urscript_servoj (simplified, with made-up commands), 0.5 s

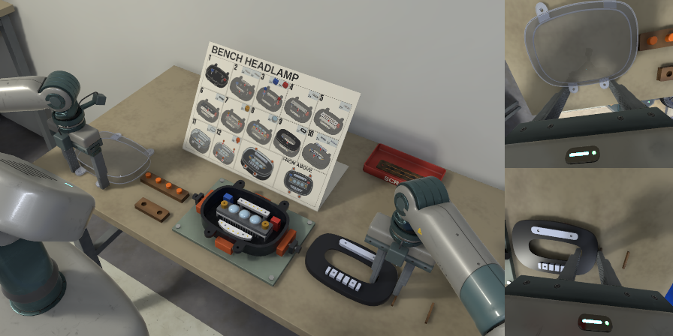R joints 99 55 -93 110 -84 92 -131, 560 -312 23, 0 0 -100, 10 -99 0, 40. L joints 127 87 -119 137 98 -94 55, 365 430 15, 0 -1 -100, 10 -99 1, 98. Torso joints 559. Camera -15 -396 840, 57 44 -70, 63 -78 2
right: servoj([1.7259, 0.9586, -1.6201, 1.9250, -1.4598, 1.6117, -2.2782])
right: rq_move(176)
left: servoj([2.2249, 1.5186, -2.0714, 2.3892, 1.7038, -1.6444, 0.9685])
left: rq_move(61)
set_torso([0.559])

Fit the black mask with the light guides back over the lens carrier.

right: servoj([1.7654, 0.9520, -1.5973, 1.9135, -1.4216, 1.6579, -2.2750])
right: rq_move(255)
left: servoj([2.2262, 1.5210, -2.0702, 2.3920, 1.7019, -1.6446, 0.9692])
left: rq_move(81)
